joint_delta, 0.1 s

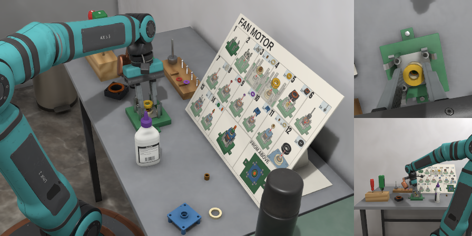R joints -20 -20 128 -12 80 -51, 399 76 66, -7 -24 -97, -96 28 0, 30. Camera -248 -828 889, 50 60 -62, 77 -64 0

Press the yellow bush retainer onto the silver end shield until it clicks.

R500503513499484503487
